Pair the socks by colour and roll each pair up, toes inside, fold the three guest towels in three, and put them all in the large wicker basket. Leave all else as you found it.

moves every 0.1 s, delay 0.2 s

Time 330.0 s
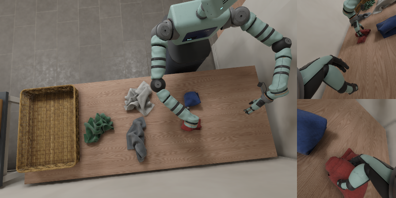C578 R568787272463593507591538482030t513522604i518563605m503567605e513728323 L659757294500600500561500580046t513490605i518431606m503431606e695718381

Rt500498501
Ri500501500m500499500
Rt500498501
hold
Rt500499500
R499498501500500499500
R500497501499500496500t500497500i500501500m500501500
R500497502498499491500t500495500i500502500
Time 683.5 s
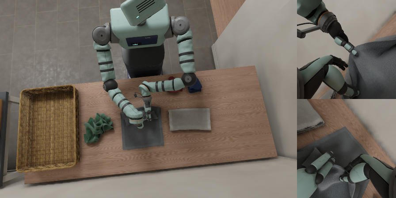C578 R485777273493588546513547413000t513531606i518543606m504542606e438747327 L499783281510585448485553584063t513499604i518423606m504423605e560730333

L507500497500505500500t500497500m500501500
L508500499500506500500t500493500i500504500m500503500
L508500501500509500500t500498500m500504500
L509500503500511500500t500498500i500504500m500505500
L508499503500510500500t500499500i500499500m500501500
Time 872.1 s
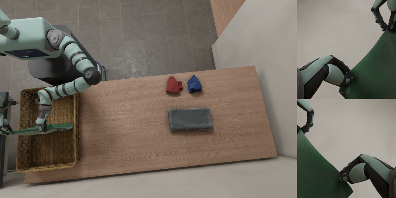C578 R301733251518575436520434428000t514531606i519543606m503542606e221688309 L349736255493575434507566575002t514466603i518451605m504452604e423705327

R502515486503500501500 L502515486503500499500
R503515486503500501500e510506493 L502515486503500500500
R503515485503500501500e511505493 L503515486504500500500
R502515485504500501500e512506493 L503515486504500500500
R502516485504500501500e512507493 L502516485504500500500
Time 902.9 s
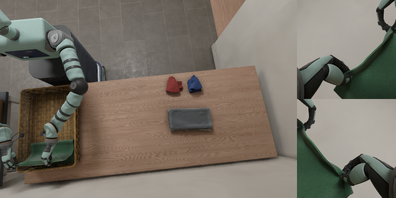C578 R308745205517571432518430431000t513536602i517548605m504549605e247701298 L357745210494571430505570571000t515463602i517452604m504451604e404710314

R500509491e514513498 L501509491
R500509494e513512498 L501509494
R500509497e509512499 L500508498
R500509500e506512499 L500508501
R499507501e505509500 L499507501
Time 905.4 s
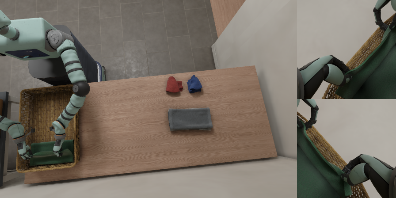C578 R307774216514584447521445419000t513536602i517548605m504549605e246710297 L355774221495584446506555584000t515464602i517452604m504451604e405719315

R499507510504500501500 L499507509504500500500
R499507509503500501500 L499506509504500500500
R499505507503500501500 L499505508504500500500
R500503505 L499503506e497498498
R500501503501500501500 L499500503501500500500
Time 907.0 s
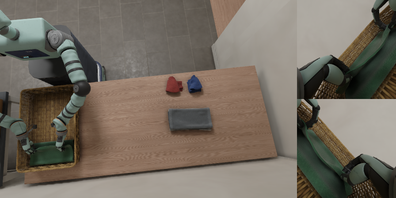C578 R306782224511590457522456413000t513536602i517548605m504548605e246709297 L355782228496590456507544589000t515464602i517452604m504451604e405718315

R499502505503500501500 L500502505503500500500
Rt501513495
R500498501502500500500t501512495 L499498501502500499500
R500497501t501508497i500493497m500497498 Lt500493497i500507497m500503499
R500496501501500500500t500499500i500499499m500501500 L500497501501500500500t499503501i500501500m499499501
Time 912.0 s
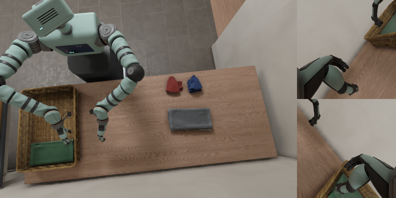C578 R383758246507597477524476406049t512509605i518570605m503570605e323679312 L436758251498597475508525597049t513491604i518430605m503430605e491691329

B499571500
B500573500
B500573501
B500573501
B499573500
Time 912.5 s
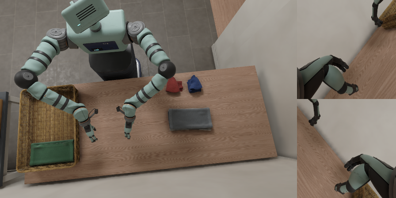C578 R424758250507597477524476406049t512509605i518570605m503570605e363679316 L476758255498597475508525597049t513491604i518430605m503430605e531691333

B499572500
B500571500
B500570500
B500569500
B500567500
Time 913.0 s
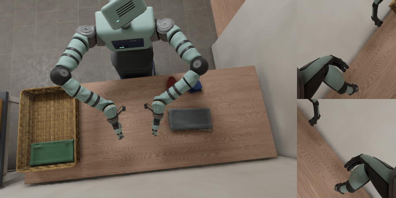C578 R464758254506597477524476406049t512509605i518570605m503570605e403679320 L516758260498597475508525597049t513491604i518430605m503430605e571691337

B499565500
B499563501
B500560501
B500556500
B500553500
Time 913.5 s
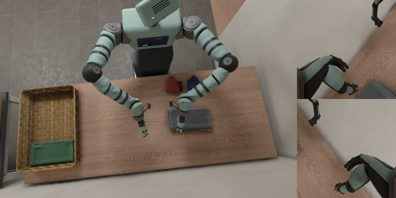C578 R500758258506597476525476406049t512509605i518570605m503570605e439679324 L553758263498597475507525597049t513491604i518430605m503430605e607691341

B500550500
B499547500
B499543500
B500538500
B500534500
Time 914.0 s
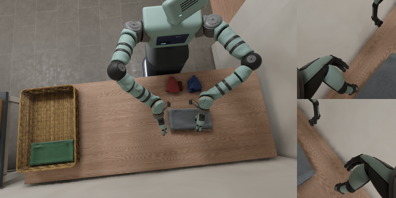C578 R527758261506597477525476406049t512509605i518570605m503570605e466679327 L580759266498597475507525597049t513491604i518430605m503430605e634691344

B500530500
B500525500
B500521500
B500516500
B500511500
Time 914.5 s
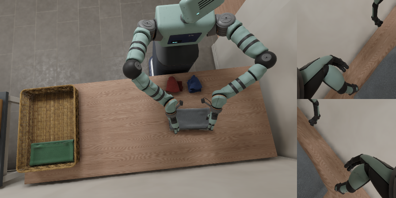C578 R543759262506597477525476406049t512509605i518570605m503570605e482679328 L595759268498597475507525597049t513491604i518430605m503430605e650691346

B500506500
hold
hold
hold
hold
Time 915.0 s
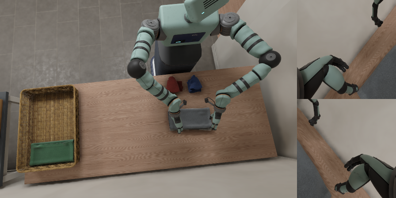C578 R546759263507597477525476406049t512509605i518570605m503570605e485679329 L598758268498597475507525597049t513491604i518430605m503430605e653691346

hold
R503498509499498500500m500501500 L496499508499501500500t500501500i500499500
R505499517499495500500t500499500i500501500 L489500516497501500500t500502500i500498500m500498500
R506500525498493499500 L483502524496502501500
R506500530498492499500i500502500m500502500 L479504528495502501500t500502500i500498500
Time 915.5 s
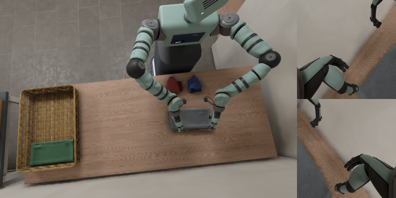C578 R547759266507597476528475407049t512508605i518570605m503570605e484679329 L596759271498596473508527596050t513492604i518429605m503429605e654692346

R506502530498492499500i500501500 L479506528495502500500t500502500i500498500m500498500
R506503528497492499500t501498500i500501500e492505501 L481508527496502500500t500503500i500497500m500498500e495511495
R505503526497493499500i500501500 L484509523496501501500m500498500e495511495
R504503523498494499500m500501500 L486510520495501501500t500503500i500498500m500498500e493514494
R502504520498495499500t500499500i500501500 L488510517495501501500
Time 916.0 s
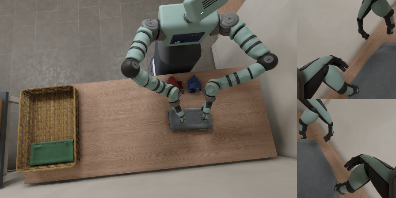C578 R550760281513595472541469414052t513507605i518572605m503572605e477681330 L585763285496594465511535593056t513495604i518426605m503426605e653697345

R500504518497496498500t500499500i500501500m500501500 L490511514496500501500t500502500i500498500m500498500
R499505515497497498500i500501500m500501500 L492513511496500500500
R497507513497497498500t500498500i500502500m500502500 L493515508496499500500t500502500i500498500m500498500
R496508512496497498500 L494518507496499501500
R495509511496498498500 L496520506496498501500e494523497
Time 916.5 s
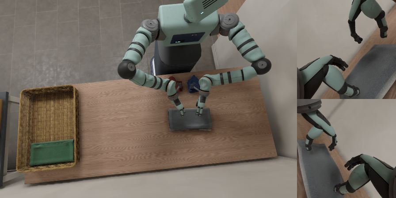C578 R550763290518593468546463419055t513506605i518573605m503573605e472687330 L580771291495590457510543590061t513497605i518424605m503424605e650707342

R494510508497499498500 L497519504496498500500e492520497
R494510507498499498500t500499500i500501500m500501500 L498517503497499500500e493519498
R496509506498500499500 L499516503498499500500e495516499
R498508506t500499500 L500514501498500500500e496513500
R499506505499500500500 L500512500e496510500
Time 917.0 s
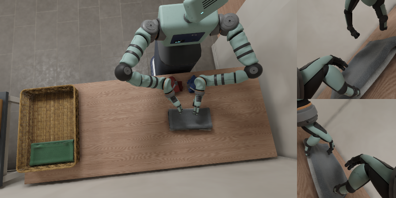C578 R547769294522591463546457422058t513504605i518575605m503575605e467695330 L578781293496587452508548587062t512498605i518423605m503423605e647718341

R498506504 L500511500499500500500e496509500
R499504503499500499500 L500507499
R499502502 L500503498
L500501497
L500499495
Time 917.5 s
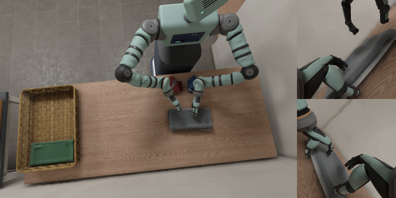C578 R547773296523590462546456423059t513504605i518575605m503575605e467699330 L578787292496587450508550586062t512498605i518423605m503423605e646722341

L499498494
L499499494
L500499494
L500498495
L500499495
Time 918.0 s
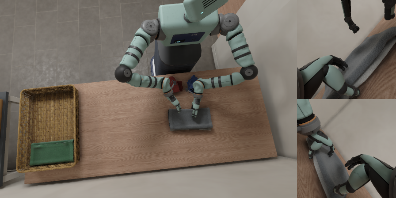C578 R547773296523590462546456423059t513504605i518575605m503575605e467699330 L578787288496587450508550586063t512499604i518423605m503423605e645722341

L500499495
L499498495
L499498495e496497497
L500499496e496497498
L500499498
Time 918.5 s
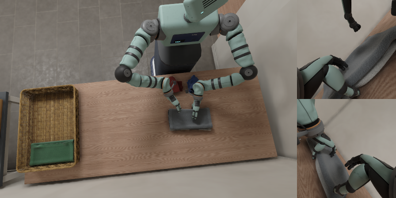C578 R547773296523590462546456423059t513504605i518575605m503575605e466699330 L578787285496587450508550586063t512499604i518423605m503423605e644721340

hold
hold
hold
L500498501498500501500t500499500
L500497500497500501500t500497500i500502500m501502500
L500496500496500500500t500495500
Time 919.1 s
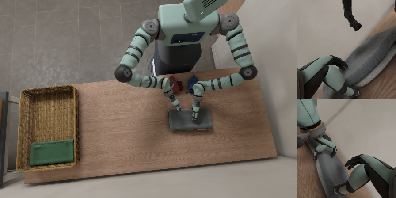C578 R547773295523590462546456423059t513504605i518575605m503575605e467699330 L578787284495587450508550586063t512499604i518423605m503423605e643721340

L500494500495500500500t501489500i500507500m500504499
L500493500495500501500t500499500i500501500m500501500
L500493500494500501500t500494500i500504500m500503500
L500493501494500501500t500502500i499500500m500501500
L500492501494500501500t500501500i500501500m500502500
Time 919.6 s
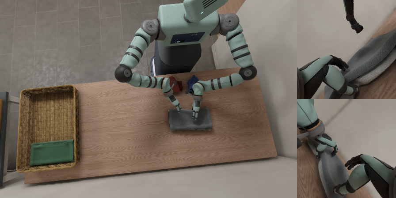C578 R547773295523590462546456423059t513504605i518575605m503575605e467699330 L578785284495582443507557582053t513493605i518427606m503426605e644723340

L500491501493500500500t500501500
L500491501493500500500e498502499
L500491501493500501500t500495500i500502500m500501500
L500490500494500501500t500499500i500501500m500501500
L500490500494500501500t500495500i500503500m500502500
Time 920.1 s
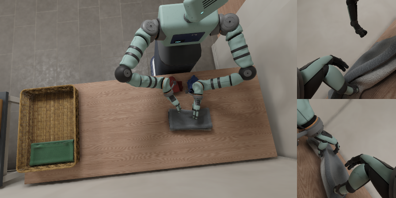C578 R547773296523590462546456423059t513504605i518575605m503575605e466699330 L577781283494574433507567574053t513493605i518428606m504428605e645725341

L500490501494500501500t500499500i500501500m500501500
L500490501494500500500t500501500
L500490500495500500500i500499500
L500489499495500501500
L500489499495500501500e499497499
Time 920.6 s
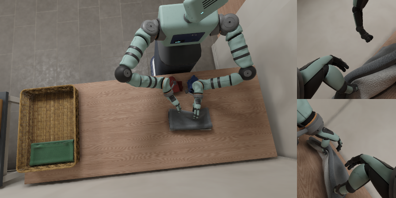C578 R547773295523590462546456423059t513504605i518575605m503575605e466699330 L577776283493567426506575566049t513491605i518430606m504429605e645726342

L500490500496500500500
L500493501
L501496501499499500500t500499500
hold
hold
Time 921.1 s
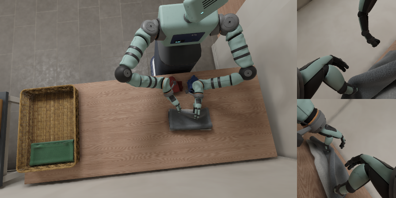C578 R547773295523590462546456423059t513504605i518575605m503575605e466699330 L577771282493562422505579561050t513492605i518430606m504429605e645725342

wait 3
L500498501
hold
Lt500498500i500501500m500501500
L500499501t500493500i500504500m500502500
L500499502t500495500m500505500
L500500502i500502500m500502500
L500500502500501500500t500499500i500502500m500502500
L500500503i500501500
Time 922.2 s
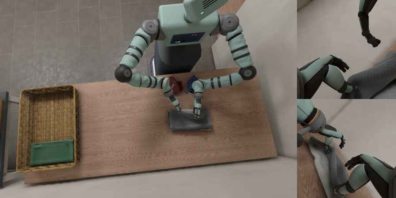C578 R547773295523590462546456423059t513504605i518575605m503575605e466699330 L577772282493561421505579561042t513488605i518433606m504433605e645726342

Lt500496500i500504500m500502500
L501499502t500498500i500502500
L500500502t500495500i500506500m500505500
L500500503t500495500i500506500m500505500
L500500503t500490500i500508500m500510500
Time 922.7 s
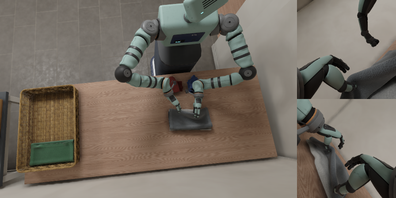C578 R547773295523590462546456423059t513504605i518575605m503575605e466699330 L577772283493561421506579561037t513485605i518436606m504435605e646726342

Lt500495500i500506500
L501500502t500492500i500506500m500508500
L501500503i500506500m500505500
L500500503501500500500i500506500m500505500
Lt500494500i500506500m500505500
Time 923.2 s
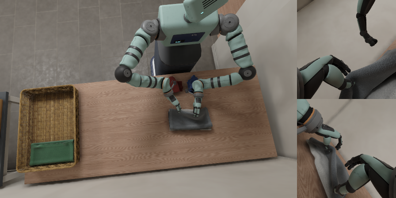C578 R547773295523590462546456423059t513504605i518575605m503575605e466699330 L577773284493561421506579561017t513476605i518446606m504446605e646727342

L500499502t500494500i500506500m500505500
Lt500494500i500507500m500505500
L501498501501500500500t500492499i500508499m500505500
L501497500502500500500t500495499i500509498m500506500
L500496500502500500500i499506498m500506499
